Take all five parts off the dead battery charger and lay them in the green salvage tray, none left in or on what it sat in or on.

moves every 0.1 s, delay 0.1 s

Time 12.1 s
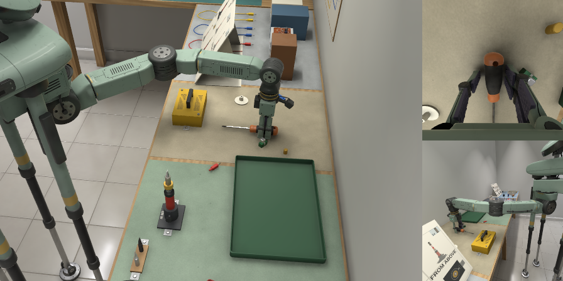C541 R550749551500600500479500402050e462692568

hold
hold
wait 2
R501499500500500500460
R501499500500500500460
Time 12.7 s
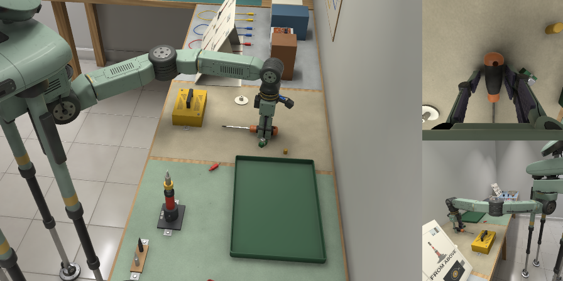C541 R550749551500600500479500402050e462692568

R500499500500500500460
R500499500500500500460
R500499500500500500462
hold
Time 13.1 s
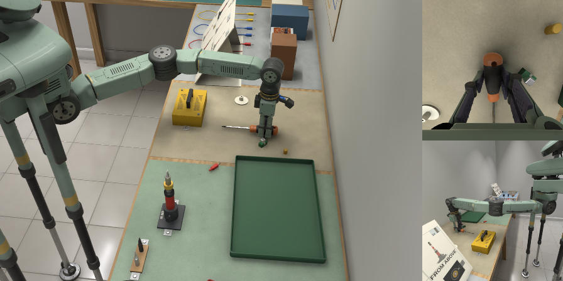C541 R550749551500600500479500402032e462691568

hold
R500500500
hold
hold
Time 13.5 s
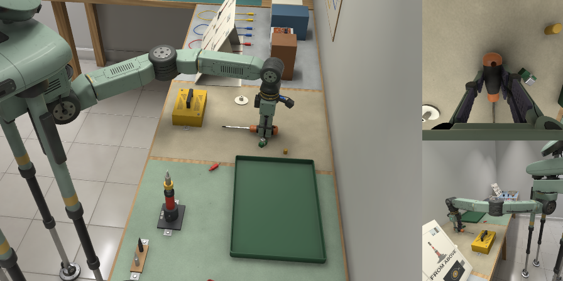C541 R550749551500600500479500402032e462691568

R500487500
R500472499
R497460498
R491457497500502500500
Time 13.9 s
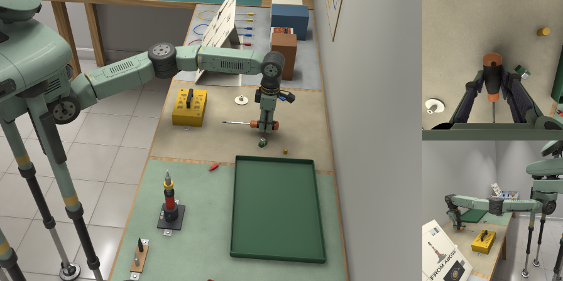C541 R550739550500600500480500402032e461687567

R481456493500513500500
R470456489500525501500
R459463485500531501500
R451470482499533501500
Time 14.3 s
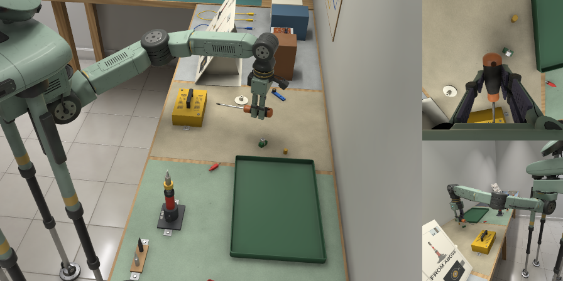C541 R539721546501600501452501412032e454677575

R445482479499534501500
R442490478500535502500
R440496478500535502500
R442499478499534502500
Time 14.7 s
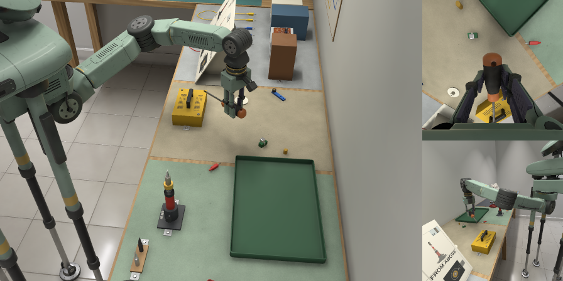C541 R515716537501600501416501446032e443674588

R442499478499534502500
R443498478500533502500
R448495481500529501500
R455494483499525501500e485491508
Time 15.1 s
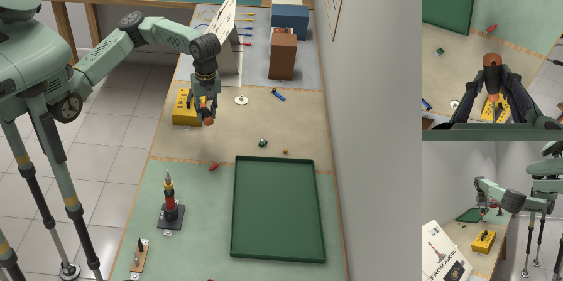C541 R492715527501600501401501489032e435674595

R466494487499519502500e487488505
R475495490500514502500
R484496493500510501500
R491498496500506500500
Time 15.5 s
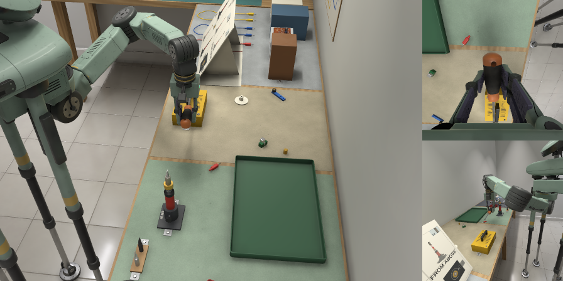C541 R481712523500600500401500511032e432671596

R495499499
hold
hold
hold
hold
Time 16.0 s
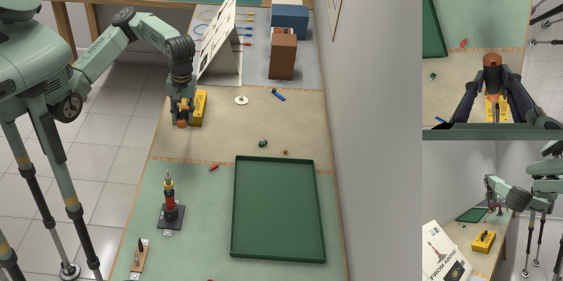C541 R479712523500600500401500514032e431671596

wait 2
R500503496489500502500
R500507493477500504500
R500511493469499505500
R501513495468499505500
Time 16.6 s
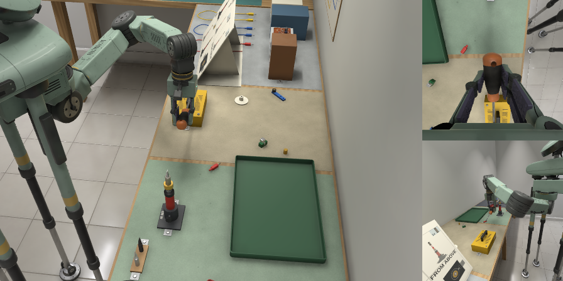C541 R480714521497598479401500513032e428685603

R501517499475499503500
R501521506485500502500
R502518513493500501500
R503509519
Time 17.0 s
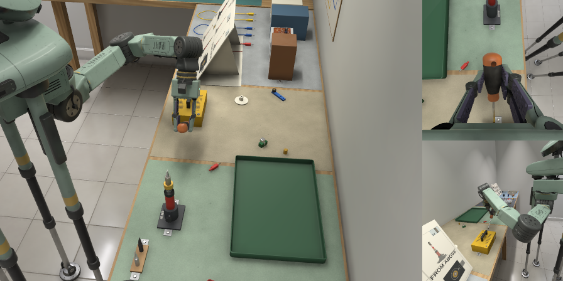C541 R480722522493586449401500513032e421704608

R503496523505500499500
R503485522511500498500
R503481522515500498500
R503481522515500498500
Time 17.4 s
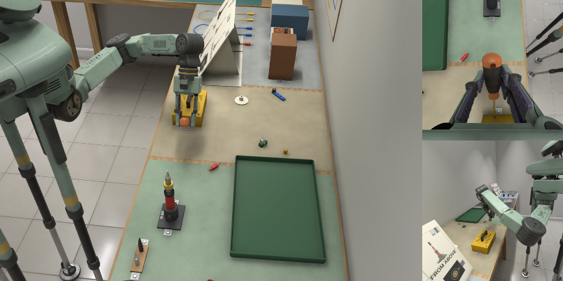C541 R481720529494588454401500513032e419701609

R504481524516500498500
R504483525516500498500e496460496
R504485526516500498500e490455496
R504487528516500498500e490462496
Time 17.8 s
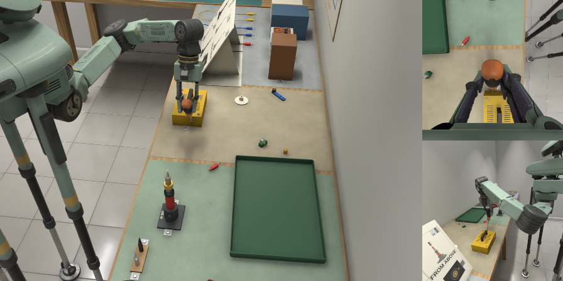C541 R482712540497597475401500512031e417682608

R504490528515500498500e493474496
R504493526513500498500e494482497
R503496524511500498500
R503497521508500499500
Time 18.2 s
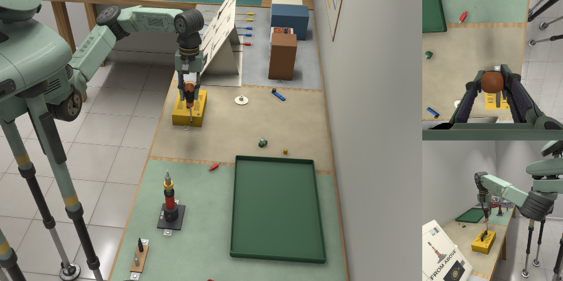C541 R484708550499600492401500512031e415675607

R502498516506500499500
R502497510
R501490502
R500481497502501500500
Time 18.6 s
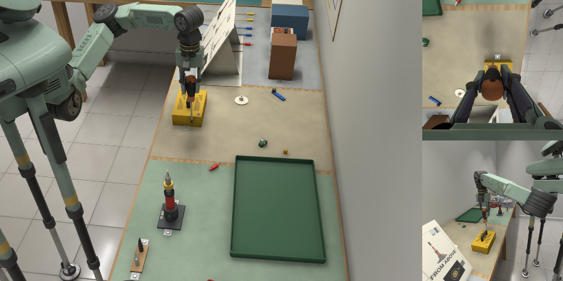C541 R484707557500600499401500512031e414672606

R500472497502506500500
R501469501500515500500e503488494
R504478505499532500500e500491496
R506492508500547501500e499495498
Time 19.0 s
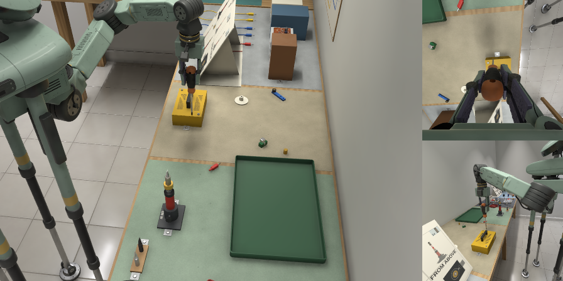C541 R485696557500600501404500527030e415667604

R506498509500556501500e501501500
R506499509500557500500e499499500
R506500509500554500500e500501500
R505500508500547500500e498496499
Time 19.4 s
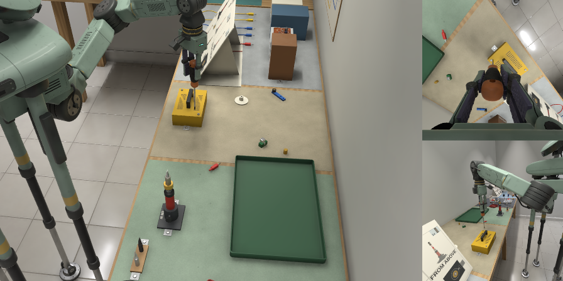C541 R487695560500600500444500583030e415666603

R504500506500536500500e498498500
R503500505500526500500e501501500
R502500503500517500500
R501500502500511500500
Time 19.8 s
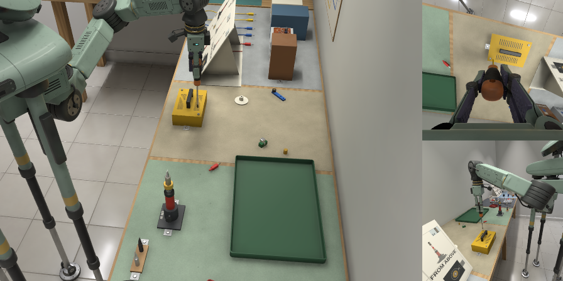C541 R489695563500600500499500600030e415667603

R500500500500505500500
hold
hold
hold
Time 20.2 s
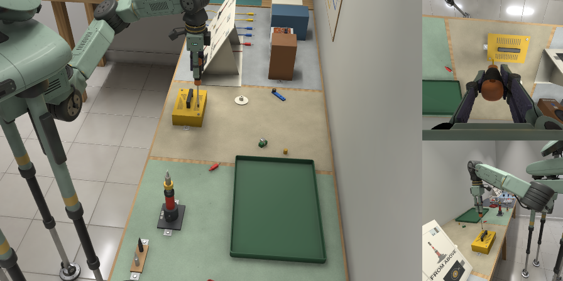C541 R489695564500600500505500600030e416667604

R500499500
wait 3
R500504495
R501509491
R501510491500501500500
R500509495
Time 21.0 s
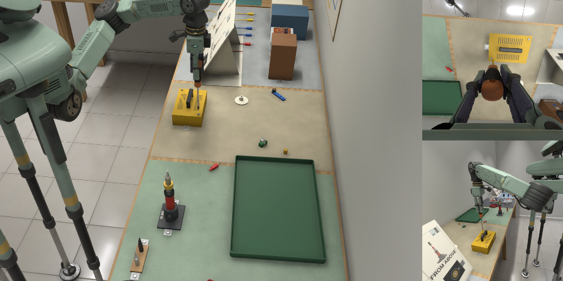C541 R489697561500600500506500600030e417668604

R500508498499500500500
R500507499
R500504500
hold
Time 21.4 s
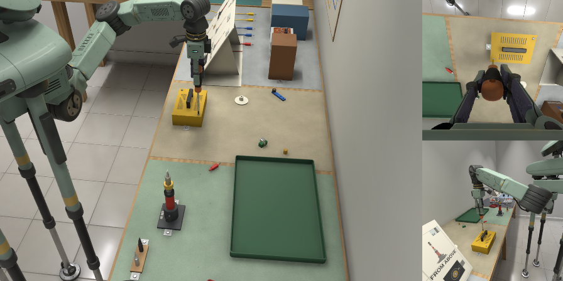C541 R489700560500600500506500600030e417670604

hold
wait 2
R500503500
R500504500499496500500
R500505500499475500500
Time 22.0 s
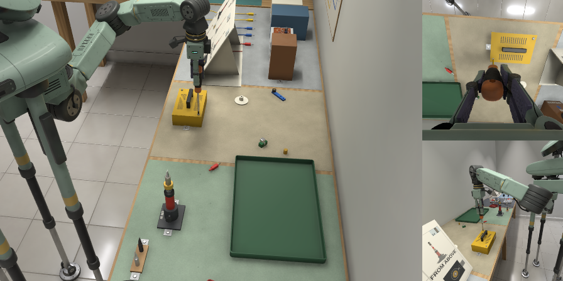C541 R489700560500600500504500600030e416670604

R501505499499453501500
R502505499499442501500
R502505499500439501500e490477493
R501505500499439501500e494486496
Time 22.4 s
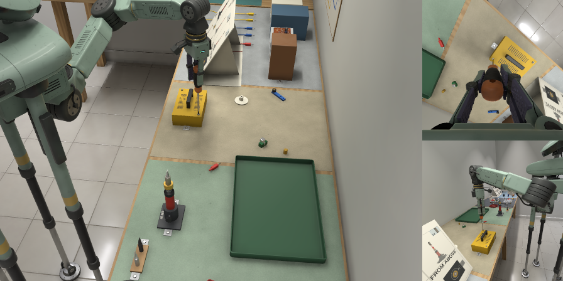C541 R490700560500600500434500576030e413662602

R501505500499437501500e496493498
R501505500499438501500e501501500
R501505500499439501500e503506502
R501505501499439501500e502503501
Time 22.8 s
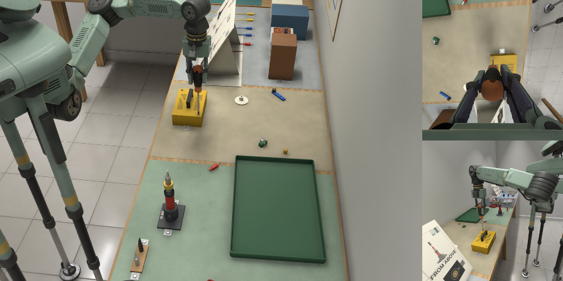C541 R490700560501600501400501495030e413660601

R501505501499439501500e502504501
R500505501499437501500e500502501
R500505501499442501500e501505502
R500505500499463501500e501505502
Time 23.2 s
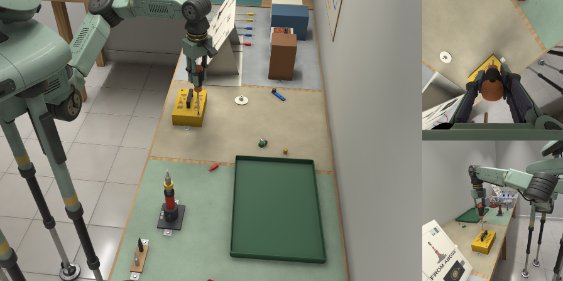C541 R491700561501600501439501421030e413660601

R500505500499485501500e501505502
hold
hold
hold
R499505501499475501500e498500501
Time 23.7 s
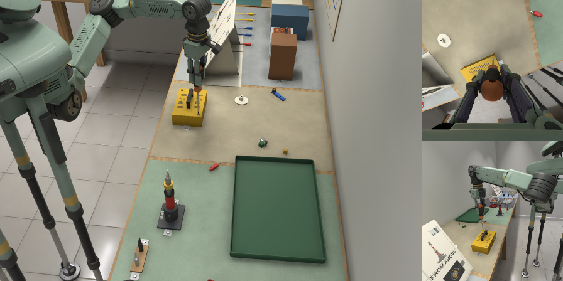C541 R491700561501600501449501414030e413660601

R498505502499451501500e496499501
R498505501499440501500e498502502
R498505500499439501500e499500501
R499505500499439501500e500502501
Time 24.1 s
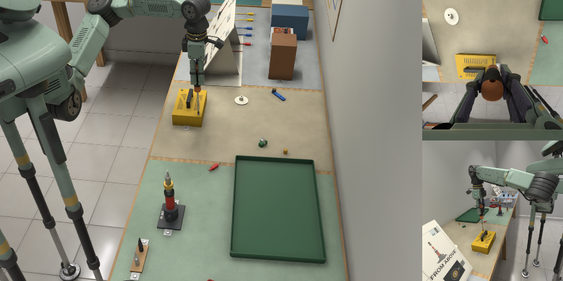C541 R490700561501600501515500401030e412659601

R499505500499439501500e502506502
R500505499499438501500e501503501
R500505499499438501500e501504502
R500505499499437500500e499501501
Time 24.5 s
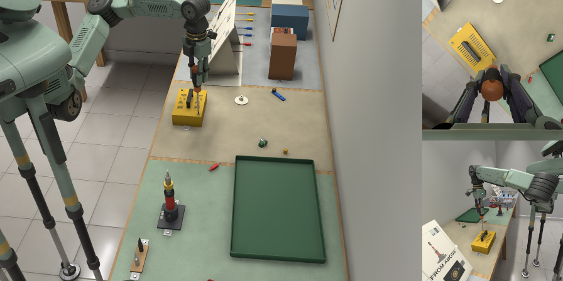C541 R490700561500600501586500449030e412660601

R500505499499439500500e499503502
R500505499499438500500e496495499
R501505499499443500500e498499500
R501505500499463500500e501505503
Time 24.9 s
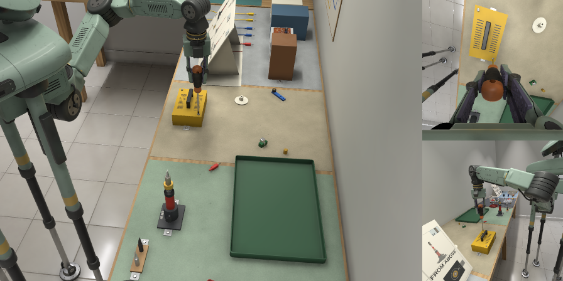C541 R490700561500600500597500524030e412659601

R501505500499486500500e502506503
Re500504502
hold
R500504500
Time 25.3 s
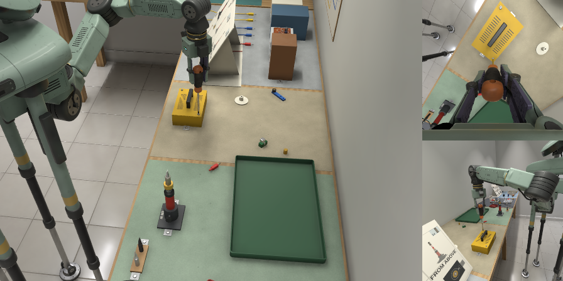C541 R490700561500600500584500554030e412659601

R500500500
R500495500500504500500
R500494500500524500500
R500497500500547500500
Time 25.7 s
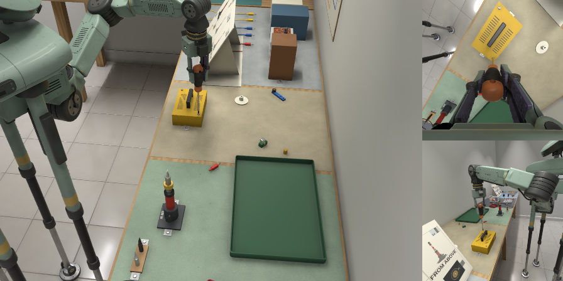C541 R490698561500600500591500542030e412660601

R500500501500559500500e512523507
R500500501500560500500
R500500501500562500500e505511503
R501500500500561500500e502502500
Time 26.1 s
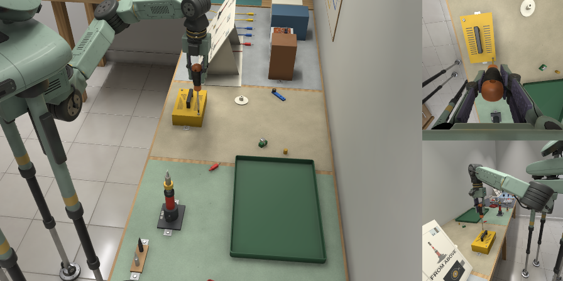C541 R490698561500600500590500457030e416668604

R500500500500560500500e500499500
R500500500500561500500e502502500
R500500501500562500500e500501500
R501500500499561500500e499498499
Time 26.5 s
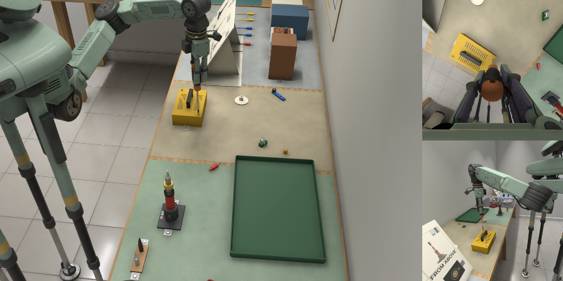C541 R490698561500600500534500406030e416668604

R501500500499561500500e500499500
R501500500500561500500e501500500
R501500500500562500500e502503500
R500500499500561500500e499498499
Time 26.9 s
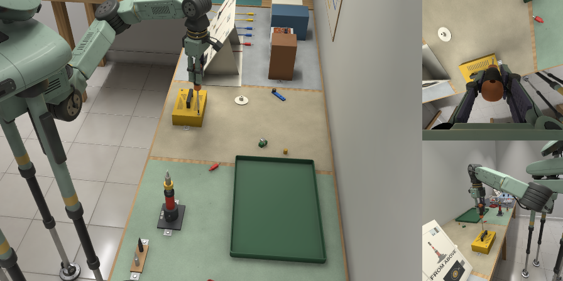C541 R490699561500600500439500421030e417668603

R500499499500561500500e500500500
R500499500500562500500e499498500
R500500500499562500500e501503501
R500500500499560500500e500500500
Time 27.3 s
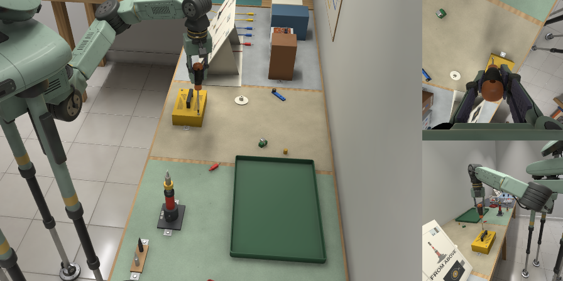C541 R490698561500600500400500497030e417668603

R500500499500562500500e499499500
R500500499500560500500e499499500
R500500499500561500500e500501500
R500500500500558500500e500501500
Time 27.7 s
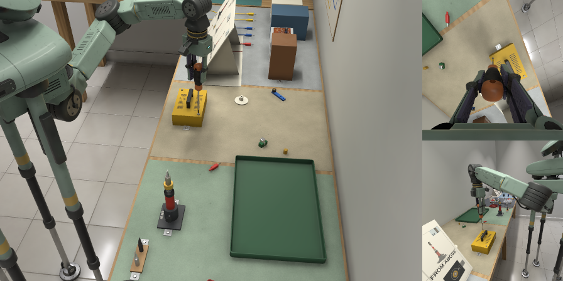C541 R490698561500600500427500568030e417668603

R499503500500536500500
R499506500500509500500
R500507500500478500500
R501504500500453500500
